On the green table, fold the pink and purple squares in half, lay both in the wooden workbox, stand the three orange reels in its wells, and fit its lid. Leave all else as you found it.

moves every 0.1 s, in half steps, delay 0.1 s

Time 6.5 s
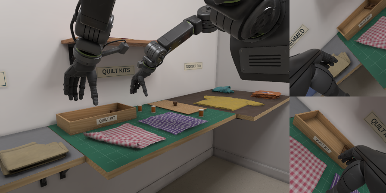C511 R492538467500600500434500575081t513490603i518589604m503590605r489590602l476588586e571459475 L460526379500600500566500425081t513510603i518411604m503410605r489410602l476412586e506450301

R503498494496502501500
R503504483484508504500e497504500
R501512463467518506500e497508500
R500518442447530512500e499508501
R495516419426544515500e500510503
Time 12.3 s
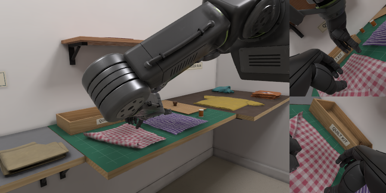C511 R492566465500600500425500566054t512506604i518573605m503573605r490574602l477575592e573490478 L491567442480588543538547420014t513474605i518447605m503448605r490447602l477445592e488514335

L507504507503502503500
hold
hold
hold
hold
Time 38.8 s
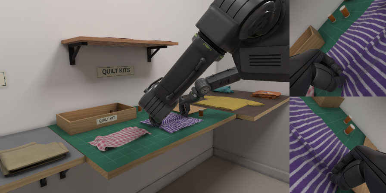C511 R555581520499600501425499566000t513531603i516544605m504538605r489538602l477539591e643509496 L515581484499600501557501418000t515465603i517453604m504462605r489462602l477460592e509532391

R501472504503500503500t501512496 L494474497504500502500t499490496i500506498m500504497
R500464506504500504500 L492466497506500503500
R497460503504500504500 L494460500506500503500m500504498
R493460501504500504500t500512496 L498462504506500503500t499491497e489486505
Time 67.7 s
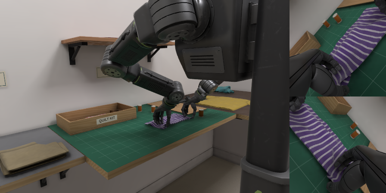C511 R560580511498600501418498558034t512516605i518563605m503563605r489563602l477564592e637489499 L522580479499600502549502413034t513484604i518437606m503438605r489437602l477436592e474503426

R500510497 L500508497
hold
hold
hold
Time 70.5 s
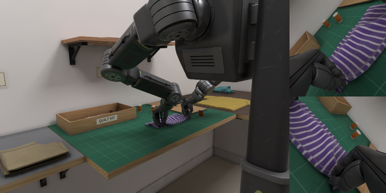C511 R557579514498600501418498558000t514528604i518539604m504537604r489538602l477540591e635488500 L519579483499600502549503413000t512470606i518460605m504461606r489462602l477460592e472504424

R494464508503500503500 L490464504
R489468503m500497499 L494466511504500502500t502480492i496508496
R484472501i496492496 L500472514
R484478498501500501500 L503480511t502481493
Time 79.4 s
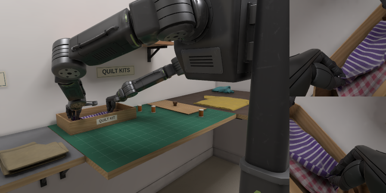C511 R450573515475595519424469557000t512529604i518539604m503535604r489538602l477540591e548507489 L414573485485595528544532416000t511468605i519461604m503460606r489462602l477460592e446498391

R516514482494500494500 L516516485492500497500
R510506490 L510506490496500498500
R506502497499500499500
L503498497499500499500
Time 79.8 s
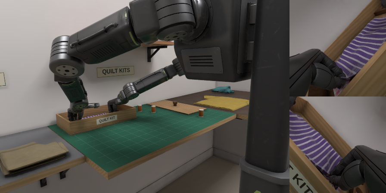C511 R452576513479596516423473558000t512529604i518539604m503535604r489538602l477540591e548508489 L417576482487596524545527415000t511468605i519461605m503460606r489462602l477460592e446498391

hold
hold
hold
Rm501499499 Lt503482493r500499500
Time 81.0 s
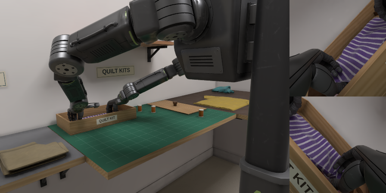C511 R452576513479596516423473558023t513522604i518557605m503557605r489557602l477559591e548508489 L417576482488596523545526415022t513478604i518443605m503443605r490443602l476441592e446497391

hold
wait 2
R504488499 L503488500
R503476500499500499500 L503476500
R503454500 L501454501
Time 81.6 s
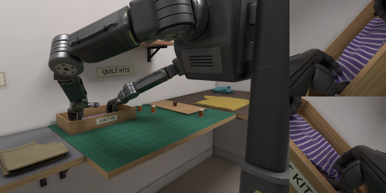C511 R452574513479596516423474558023t513522604i518557605m503557605r490557602l477559591e549507490 L417574482488596523545526415022t513478604i518444605m503443605r490443602l476441592e445496391

R503438500499500499500 L503438500497500500500
R510432490499500499500 L512432489
R523440478e523462533 L525440476
R538458461 L539458457499500499500
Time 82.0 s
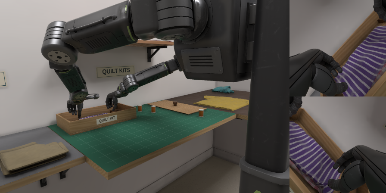C511 R454562510480597515423475558023t513522604i518557605m503557605r490557602l477559591e552501496 L419562480488597522546525415022t513478604i518444605m503443605r490443602l476441592e442486388

R545474451 L548476449e485478450
R541488456 L543490453
R530496468 L533496465
R519500482 L520498481
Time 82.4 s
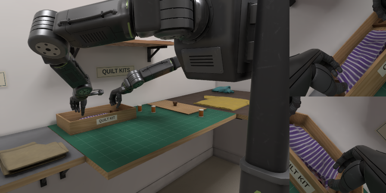C511 R460560504480597515423475558023t513522604i518557605m503557605r490557602l477559591e558499500 L425560473488597522546525415022t513478604i518444605m503443605r490443602l476441592e440484379

hold
R504500499 L504500499
hold
hold
hold
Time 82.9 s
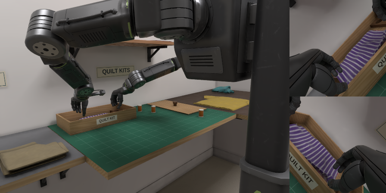C511 R461561503480597515422475558023t513522604i518557605m503557605r490557602l477559591e558500500 L426560472489597522546525415022t513478604i518444605m503443605r490443602l476441592e440484378

hold
hold
R501500499
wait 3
B503501500
B513506500
B525512500
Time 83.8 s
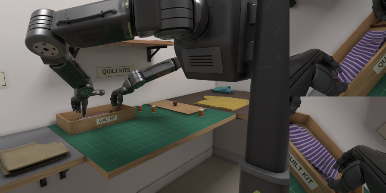C511 R459560503480597515423475558023t513522604i518557605m503557605r490557602l477559591e556500501 L425560472488597522545525415022t513478604i518444605m503443605r490443602l476441592e438484379

R494504503499500499500 B535516500
B539517500
B537516500
B528513499
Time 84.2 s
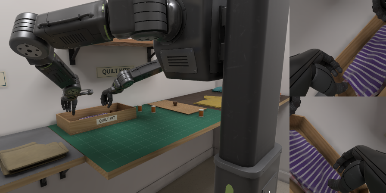C511 R442562511481597514422476558023t513522604i518557605m503557605r490557602l477559591e540500508 L407561481489597522546524414022t513478604i518444605m503443605r490443602l476441592e422484386

B516508499
hold
hold
hold
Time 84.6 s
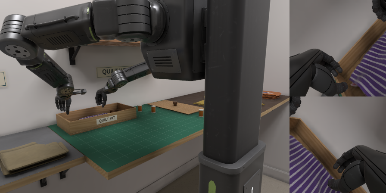C511 R439560512480597515423475558023t513522604i518557605m503557605r490557602l477559591e536499510 L404560482489597522545525415022t513478604i518444605m503443605r490443602l476441592e417484387

hold
hold
hold
hold
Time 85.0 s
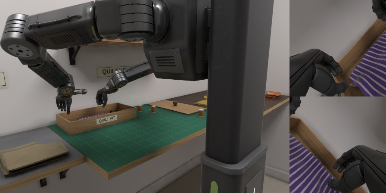C511 R438561513481597515422476558023t513522604i518557605m503557605r490557602l477559591e536500510 L404561482489597522545525414022t513478604i518444605m503443605r490443602l476441592e418484388

hold
hold
hold
hold
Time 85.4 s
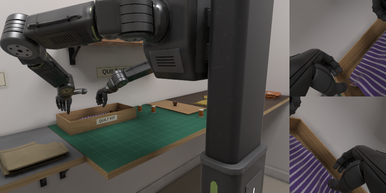C511 R439561513480597515422475558023t513522604i518557605m503557605r490557602l477559591e536500510 L404560482489597522545525414022t513478604i518444605m503443605r490443602l476441592e418484388

hold
Ri500501500
Rt500493501i501508502m500504501r500497498l501499500
Rt500482502i501520502m501514502r501485489l503490497
Rt500473500i502524500m502525501r502477473l506477484
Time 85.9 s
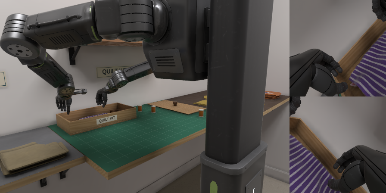C511 R439561513480597515422475558030t513518605i518562607m503559605r490555601l477558591e536500510 L404560482489597522545525414022t513478604i518444605m503443605r490443602l476441592e418484388

Rt500475498i502521498m502527500r502482464l505475469
Rt500484497i501514497m501519498r501492469l502484466
Rr500499481l501497476
Rl501500490
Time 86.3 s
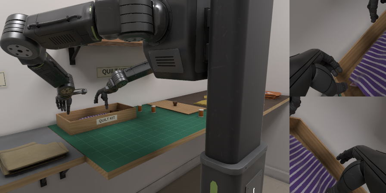C511 R439561513480597515422476558081t513491604i520588605m505588606r492533562l482531557e536500510 L404560482489597522545525414022t513478604i518444605m503443605r490443602l476441592e418484388

Rr500501497
R507498504t500505501i500495501m500494500r500501498l500501498 L503496494
R515498510500498500500t500510501i500489501m500489500l500501498 L503494483500502500500
R531498523499494499500t500512501i500487501m500487501r500500499 L504492460501504501500
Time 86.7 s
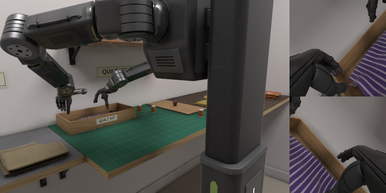C511 R439561513480597515422476558081t513493604i520586605m505586605r492534556l482532551e537499510 L404560481489597522545525414022t513478604i518444605m503443605r490443602l476441592e417484387

R550498541499490499500t500512500i500489500m500488500 L504488435501508501500
R564498555499486496500t500511500i500490500m500488500 L506482411501510501500
R574496565499484496500t500501500i500501500m500499500e570472535 L506478394500512500500
R576496568499482496500t500507500i500497500m500496500r500500499l500500499e570468533 L505478387501514499500
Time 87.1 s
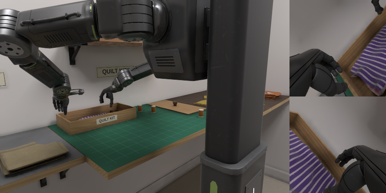C511 R448561521481597513418477553051t513507605i520571606m505571605r492534555l482533550e548497516 L405558469489597523541526413022t513478604i518444605m503443605r490443602l476441592e417482371

R578498567497482497500t500504500i500497500m500496500r500499500l500500499e569466528 L507480383501514499500
R576498565497484497500t500504500i500497500r500500501l501500500 L507480383503514500500
R576498565497484497500t500502500i500496500r500500501l500500501 L505480381501514501500
R571498562499486496500t500504499i500498499m500498499r500501500l500501500 L505480387500514500500e546494389
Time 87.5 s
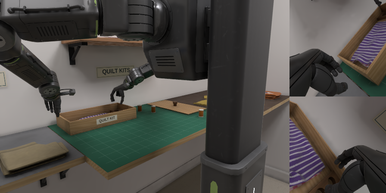C511 R462560533482598510412480544045t513511605i520569606m505567605r492533556l482533550e561491521 L405554448491596526533527410022t513478604i518444605m503443605r490443602l476441592e422479349

R563498554499486496500t500501500i500499500m501500500l500501500 L505482401500512500500e546500403
R554500548499488496500i500499500l501500500 L505486412501510499500
R551498545497488497500l500499500 L504486421501510499500
R551500545497490497500 L506488425501510499500
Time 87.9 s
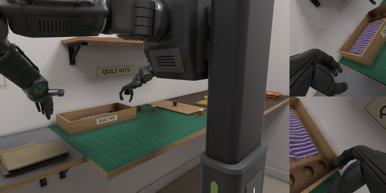C511 R473560543484598507408482536042t513512605i520567606m506567605r492534555l482533550e567484523 L406551430492596527526528408022t513478604i518444605m503443605r490443602l476441592e431479332

R551498542497488497500 L506486425503510500500
R547498541500490497500 L506486428501508501500e551506443
R540496536500492497500 L505486439501508501500e542498457
R533496532501494499500e473458495 L504490452500506500500e533504471
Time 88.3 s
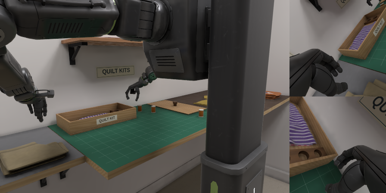C511 R481561551484599505406484530042t513512605i520567606m506567605r492534555l482532550e564473523 L406549417493596528522529407022t513478604i518444605m503443605r490443602l476441592e441481321

R531496529500494497500e496482498 L502490462500506500500e530510474
R532500525e513502502 L502492462500506500500e532514475
R533500523499494496500e508506503 L505492462
R531500523499494499500 L506492463501504501500
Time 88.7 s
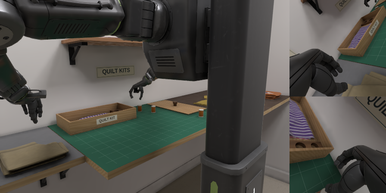C511 R487560556486599504405485526042t513512605i520567606m506567605r492534555l482532550e564471523 L406547409494596528518529406022t513478604i518444605m503443605r490443602l476441592e447483315

R524500519 L503492472501504501500
R515500510500498500500 L502496484
hold
L501500499
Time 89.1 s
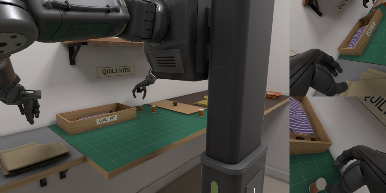C511 R490560559486599503404486524042t513512605i520567606m506567605r492534555l482532550e566471523 L407546405494595529516530406022t513478604i518444605m503443605r490443602l476441592e451485313

hold
R501498499
hold
hold
L501498499
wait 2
R501510499 L501500499
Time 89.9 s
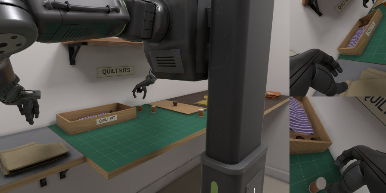C511 R490560559486599503404486524042t513512605i520567606m506567605r492534555l482532550e566471523 L406546404494596529516530406022t513478604i518444605m503443605r490443602l476441592e451485313

R504522499
R504542499
R504554499
R504558499
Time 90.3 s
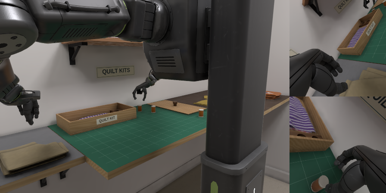C511 R491565559486599503404486524042t513512605i520567606m506567605r492534555l482532550e565477523 L406547404494596529516530406022t513478604i518444605m503443605r490443602l476441592e451485313

R504550499500500500500
R503536497
R501520499
R503508500
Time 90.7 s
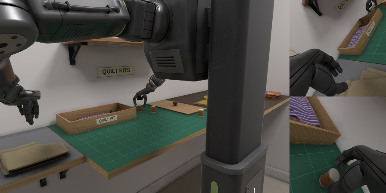C511 R491574559487599503404486524042t513512605i520567606m506567605r492534555l482532550e564484522 L406547404494596529516530406022t513478604i518444605m503443605r490443602l476441592e451485313

hold
hold
Rt500503500i500497500m499497500
R501500499t500505500i500495500m499495500
Rt500505500i500495500m500495500
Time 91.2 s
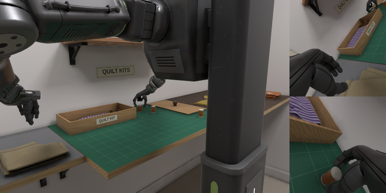C511 R491575559486599503404486524040t513513605i520565606m505565605r492534555l482532550e564484522 L406547404494596529516530406022t513478604i518444605m503443605r490443602l476441592e451485313

Rt500505500i500494500m500495500
Rt500505500i500494500m500495500
Rt500505500i500494500m500495500
Rt500505500i500494500m500495500
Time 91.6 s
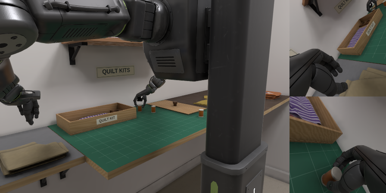C511 R491575559486599503404486524027t513519605i520558606m505559605r492534555l482532550e564484522 L406547404494596529516530406022t513478604i518444605m503443605r490443602l476441592e451485313

Rt500503500i500494500m500495500
Rt500503499i500498499m500499499
Rt501510497i499496498m500497498r500500499l500501499
Rt501516496i499494498m500495498r500500497l501500498
